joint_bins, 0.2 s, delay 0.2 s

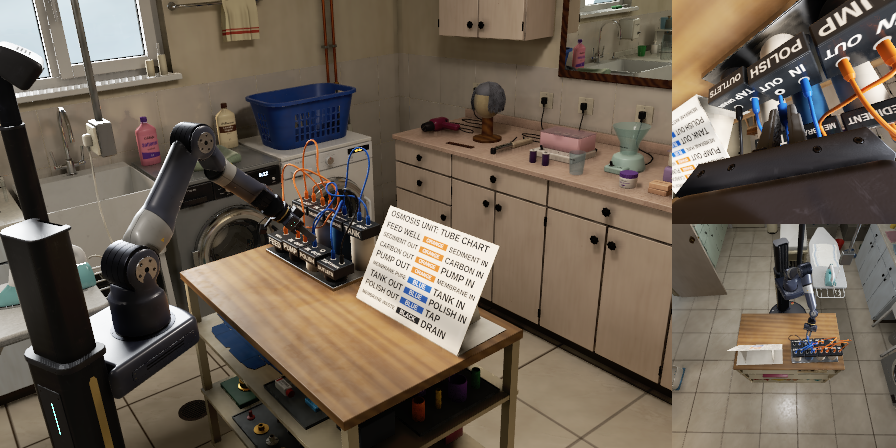R joints 3 51 79 -62 27 87, 681 -120 138, 53 -43 -73, 63 78 0, 13. Torso joints 531. Base. Camera -859 -1200 935, 78 50 -37, 51 -86 -6

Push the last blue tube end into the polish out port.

129 130 126 124 128 130 1 128 128 128 128
